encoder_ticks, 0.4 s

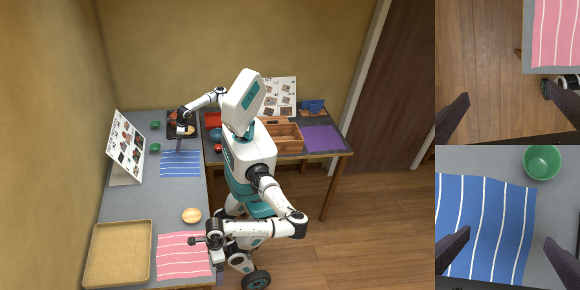R joints 106 97 -105 129 -99 84 44, 347 -420 896, 19 -5 -98, -20 -98 1, 122. L joints 16 107 -6 102 108 -96 10, 341 506 1022, 0 0 -100, 0 -100 0, 128. Torso joints 326. Base. Camera 502 1143 2227, -20 -73 -65, -97 25 0
3257,3148,850,3516,920,3007,2551,122,2225,3266,1981,3210,3280,952,2161,128,326,0,0,2048

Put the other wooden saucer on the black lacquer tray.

3243,2971,847,3554,910,2918,2561,122,2227,3266,1980,3210,3280,952,2161,128,326,0,0,2048
